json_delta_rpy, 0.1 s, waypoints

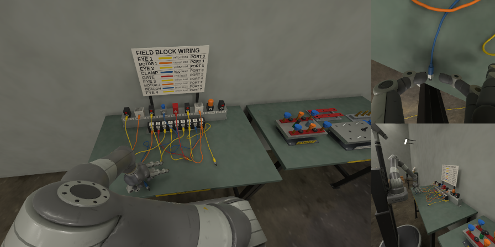R 335 318 35, 2 -14 -99, 52 -85 13, 24, tips 0 -25 158, 30 124 157, 0 22 160, -30 124 157. Base. Head -8 47. Camera 19 146 815, 67 -9 -73, -14 -99 0

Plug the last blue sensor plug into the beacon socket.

{"arm": {"position": {"x": 0.5, "y": 0.4, "z": -24.8}, "rotation": {"roll": 0.3, "pitch": -0.1, "yaw": 0.6}, "thumb": {"thumb_x": 0.0, "thumb_y": 0.1, "thumb_z": 0.1}, "index": {"index_x": 0.0, "index_y": -0.7, "index_z": 0.6}, "middle": {"middle_x": 0.0, "middle_y": -0.2, "middle_z": 0.0}, "ring": {"ring_x": 0.0, "ring_y": -0.3, "ring_z": 0.4}}, "head": {"pan": 0.3, "tilt": 0.2}}
